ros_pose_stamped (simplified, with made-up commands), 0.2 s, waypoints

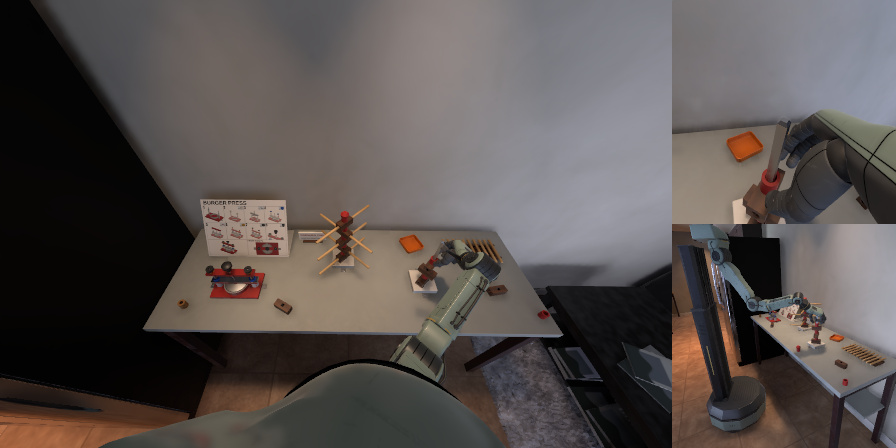R 764 -149 216, 15 37 -92, 96 -27 5, 44, tips 19 24 149, 31 88 150, 8 88 150, -14 48 79. Base. Head 23 46. Camera 104 31 968, 64 27 -72, 39 -92 0
pose: {position: {x: 0.7636, y: -0.1493, z: 0.2159}, orientation: {x: -0.777, y: -0.595, z: -0.177, w: 0.104}}
gripper: {position: 0.0441}
thumb: {thumb_x: 0.0191, thumb_y: 0.0245, thumb_z: 0.1488}
index: {index_x: 0.0308, index_y: 0.0876, index_z: 0.1498}
middle: {middle_x: 0.0080, middle_y: 0.0877, middle_z: 0.1499}
ring: {ring_x: -0.0135, ring_y: 0.0483, ring_z: 0.0794}
base: {forward: 0.0000, left: 0.0000, turn_left: 0.000}
head: {pan: 0.401, tilt: 0.800}

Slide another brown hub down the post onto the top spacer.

pose: {position: {x: 0.7677, y: -0.1366, z: 0.2564}, orientation: {x: -0.771, y: -0.610, z: -0.165, w: 0.083}}
gripper: {position: 0.0459}
thumb: {thumb_x: 0.0193, thumb_y: 0.0234, thumb_z: 0.1488}
index: {index_x: 0.0308, index_y: 0.0884, index_z: 0.1498}
middle: {middle_x: 0.0080, middle_y: 0.0885, middle_z: 0.1499}
ring: {ring_x: -0.0135, ring_y: 0.0484, ring_z: 0.0798}
